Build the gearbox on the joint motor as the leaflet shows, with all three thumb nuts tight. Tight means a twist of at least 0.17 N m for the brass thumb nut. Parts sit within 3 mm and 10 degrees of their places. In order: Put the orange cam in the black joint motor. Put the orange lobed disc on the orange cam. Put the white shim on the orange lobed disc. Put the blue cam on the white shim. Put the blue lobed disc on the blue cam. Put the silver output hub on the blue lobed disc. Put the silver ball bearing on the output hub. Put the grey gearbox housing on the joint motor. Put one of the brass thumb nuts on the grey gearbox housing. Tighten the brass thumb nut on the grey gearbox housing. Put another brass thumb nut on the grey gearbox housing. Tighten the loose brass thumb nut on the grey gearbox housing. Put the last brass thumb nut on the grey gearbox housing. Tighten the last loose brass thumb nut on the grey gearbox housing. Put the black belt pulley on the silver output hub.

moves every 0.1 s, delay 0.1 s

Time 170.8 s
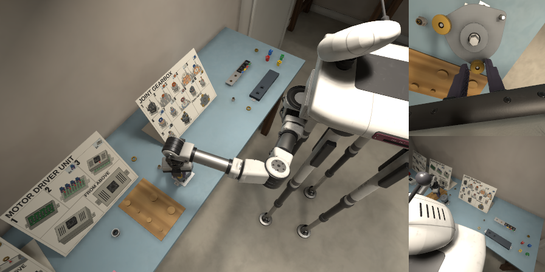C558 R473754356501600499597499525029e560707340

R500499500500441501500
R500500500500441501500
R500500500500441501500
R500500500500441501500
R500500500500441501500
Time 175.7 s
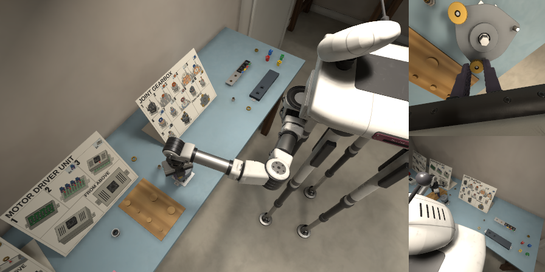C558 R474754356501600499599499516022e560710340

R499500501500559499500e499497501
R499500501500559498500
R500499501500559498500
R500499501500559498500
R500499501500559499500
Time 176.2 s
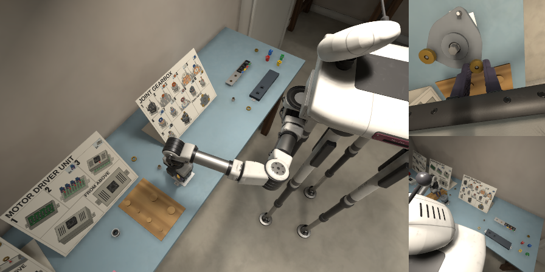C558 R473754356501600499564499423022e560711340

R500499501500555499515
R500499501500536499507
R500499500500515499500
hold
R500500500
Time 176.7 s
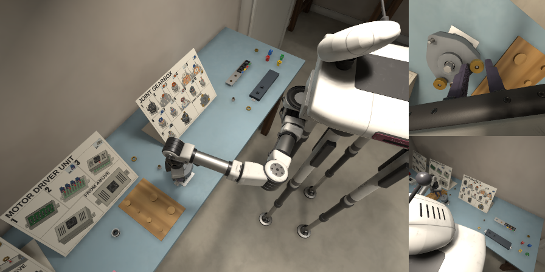C558 R473754356501600499516499401029e559712340

hold
R500501500500496500500
R500500500500477500500
R500500500499456501500
R500500500499444501500
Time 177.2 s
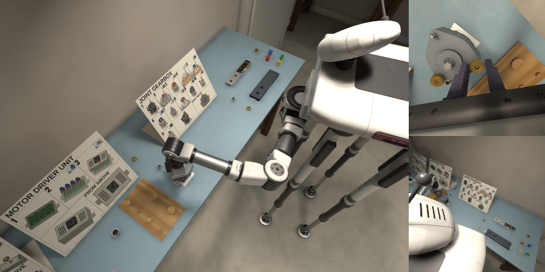C558 R473754356502600499536499407029e559712340

R501500500500442501500
R500500500500442501500
R500500500500442501500
R500500500500442501500
R500500500500442501500
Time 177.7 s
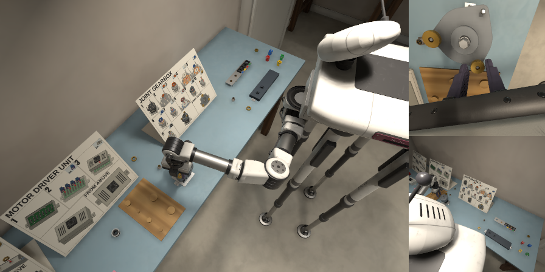C558 R473754356501600499600499492029e560708340

R500500500500441501500
R500500500500441501500
R500500500500442501500
R500499500500442501500
R500499500500442501500
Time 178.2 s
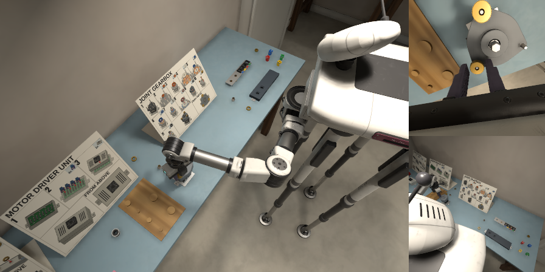C558 R473754356501600499567500575029e560706341

R500500500500442501500
R500501500500442501500
R500500500500441501500
R500499500500441501500
R500500500500442501500
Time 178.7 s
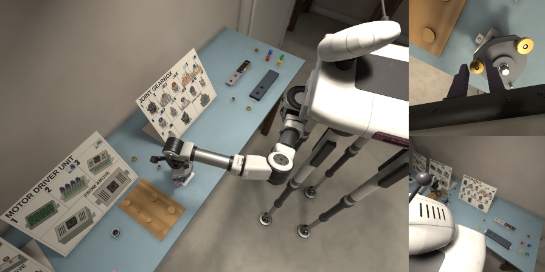C558 R473754356501600499461501592029e561700342

R499500500500442501500
R500500500500442500500
R500500500500442500500e499495502
R500500500500442501500e500499500
R500500500499441501500
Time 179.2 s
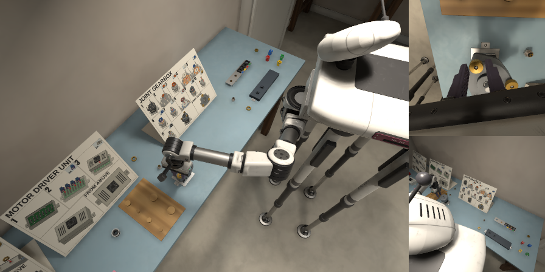C558 R473754356502600499403502525029e561696343

R500500500499441501500e500500500
R500500500500442501500e498503499
R500500500500446501500
R500500500500464500500
R500500500500485500500
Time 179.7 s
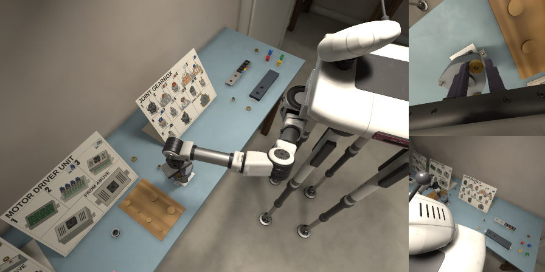C558 R473754356501600499428500430029e562695344

R500500500
R500500500500500500486
hold
R500500500
hold
hold
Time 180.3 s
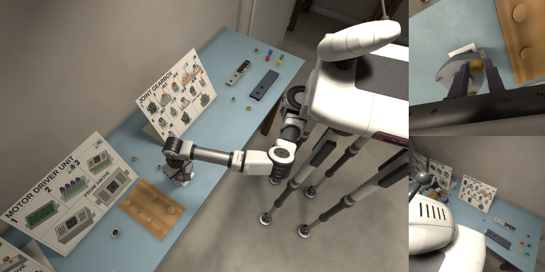C558 R473754356502600499430500429022e562695344

hold
hold
R500500499500500500490
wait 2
R500500500500523500500
R500500500500546499500
R500500499500558499500
R500500499500558499500e499515495
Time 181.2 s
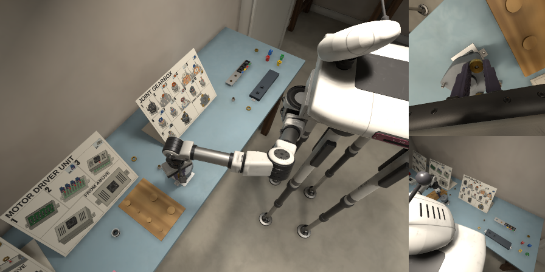C558 R473754356501600499408501462022e561698343

R500500499500558499500
R499500499500558499500
R499500499500559499500
R499500499500559499500
R499500499500559499500
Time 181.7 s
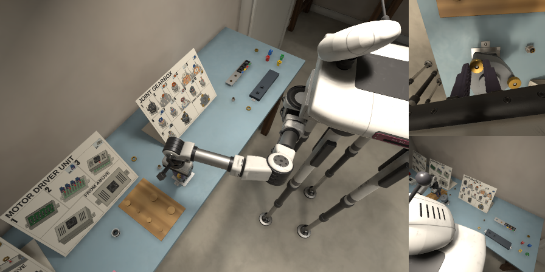C558 R474754356501600499414501551022e561703341

R499500499500558499500
R498500500500558499500
R498500500500558500500
R498500500500559500500
R498500500500559500500
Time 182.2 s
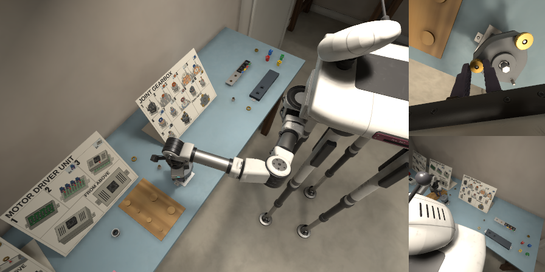C558 R474754356502600499509501600022e560707340

R498500500500559500500
R498500501501559500500
R498500501501559499500
R499500501501558499500
R499500501501558499500
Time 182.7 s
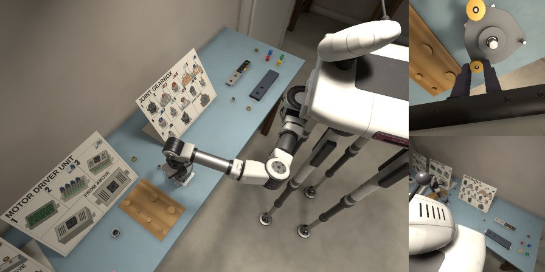C558 R474754355502600499590499544022e560710340

R499500501501559499500
R499500501500560499500e498499501
R499499501500560499500e501494501
R499499501500559500500
R499500501501559499500
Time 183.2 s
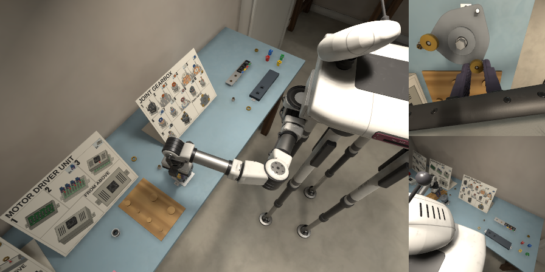C558 R473754356502600499589498455022e560710340

R500500501500560499500
R500500500500556499500
R500500501500537500500
hold
hold
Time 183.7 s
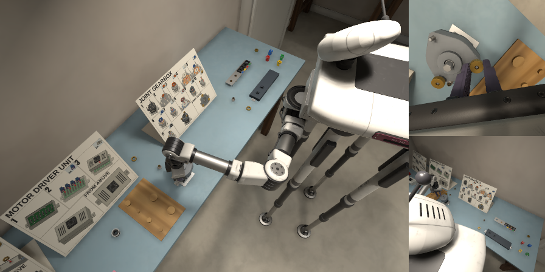C558 R473754356501600499517499402022e559712340

R500500500500501500500
hold
hold
R500500500500500500515
R500500501500500500507
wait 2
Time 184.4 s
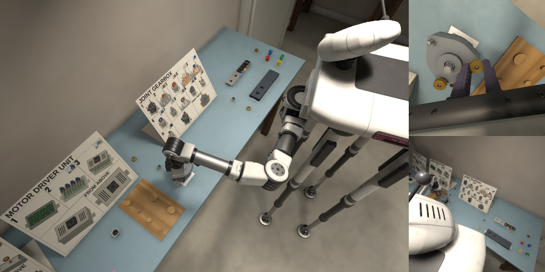C558 R473754356501600499516499401022e559712340

R500500500
hold
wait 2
R500494500
R500486500
R501475502
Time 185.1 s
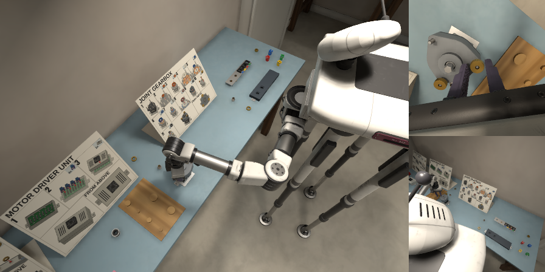C558 R473752356501600499516499401029e559710340

R503470506
R507474516500499500500e504475505
R511483525500498500504e507475504
R517493535500497500500e508483501
R520500543501497500500
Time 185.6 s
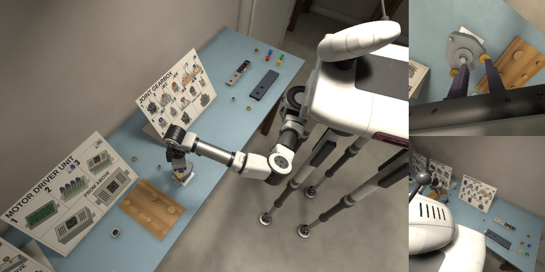C558 R476741362501600498518498402029e561702342

R523504549501497500500
R524505552501497500503
R525505553500496499500
R525504553501496499500
R526504553501497500500
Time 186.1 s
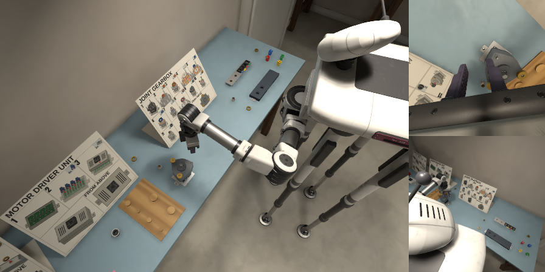C558 R487742386501600498524498403032e563699342

R526504553501497500500e493489508
R525504553501496500500e489488511
R524504553501496500503e485489513
R525504554501497500500e480493515
R526504554501497499504e472504515
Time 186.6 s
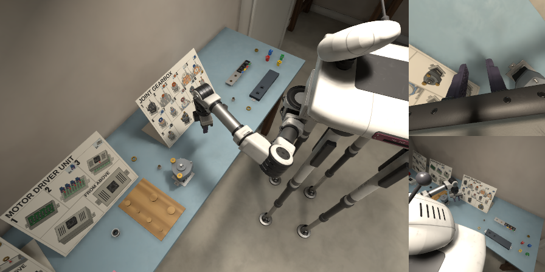C558 R501745415500600499530499405032e556693347

R525504553500496499500e470504517
R524505552500496500500e469500523
R525504552500497500500e466504526
R526504553501497500500e465504530
R525504553501497500500e467498535
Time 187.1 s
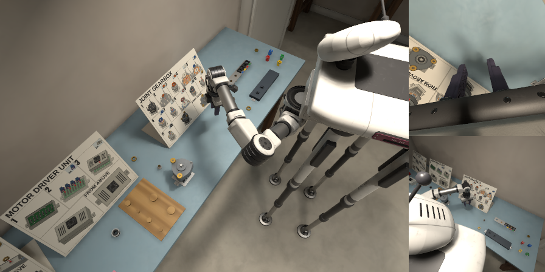C558 R512746439501600498536498407036e543694356

R525504553501496500505e465502539
R526504553501496500500e466503543
R525505553501496499503e470499547
R525504552500497500500e470504552
R525503553501497500500e473505555
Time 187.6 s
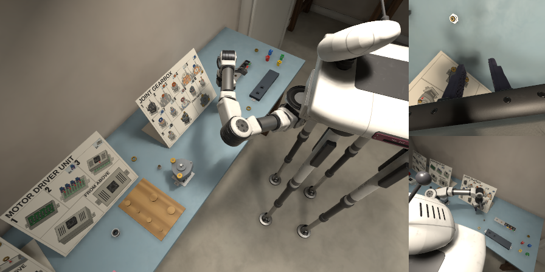C558 R525749466501600499542499409041e526694377

R525504553501497500500
R525504552501496500500e483501558
R526503552501496500500e484509560
R525504552501497500500e490506561
R525504553500497500500
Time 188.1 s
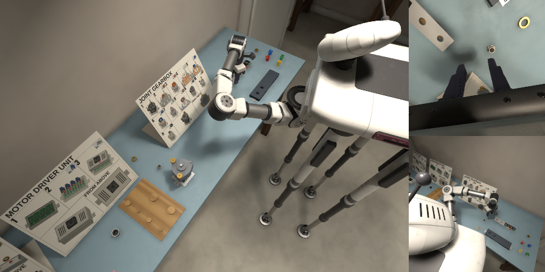C558 R537750493500600499548499412039e515696407

R526504553501496500500
R525504553501496500504
R524504552501497500500
R525503552501497500500
R525503552501497500500
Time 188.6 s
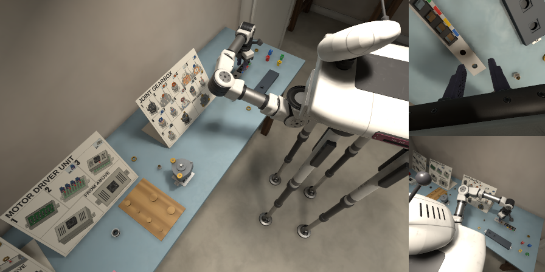C558 R551753523501600499553499415039e517695443

R525503553501496500504
R524504553501496500497
R525504553501496500500
R525504552501497500500
R524503552501497500500
